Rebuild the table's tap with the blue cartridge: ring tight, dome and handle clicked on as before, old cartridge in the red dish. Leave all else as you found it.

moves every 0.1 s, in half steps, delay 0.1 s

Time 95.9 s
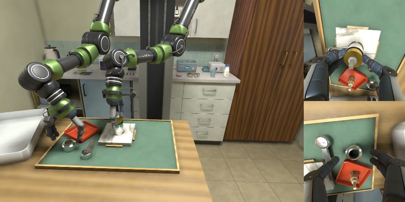C525 R418602380494600500400494504074t500454645i512545647m488545647e432528462 L462595401502599511485511402033t500525644i512475646m488474646e525530473

L500500502498560500500
hold
hold
L502500502500502502500
hold
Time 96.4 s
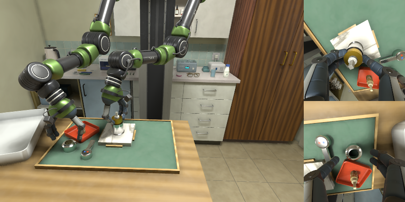C525 R418602381494600500400494504074t500454645i512545647m488545647e432528462 L462595401506599508445510417033t500525644i512475646m488474646e527532474

hold
Lt500475490i500520493m500521493
Lt500491498i500507499m500507499
Lt500501500i500499500m500499500
L503500504500496500500t500502500i500498500m500498500
L505500503500472500500t500503500i500497500m500497500
L505500503500442500500t500504500i500497500m500497500
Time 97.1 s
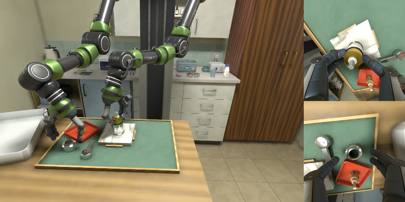C525 R418602380494600500400494504074t500454645i512545647m488545647e432528462 L462595401506599509446510417039t500528645i512473646m488471647e528532474

L504498501500406500500t500506500i500495500m500496500
L504496501500382500500t500506500m500497500
L504496501500368498500t500503500
L504496501498362498500
L504496501498360498500
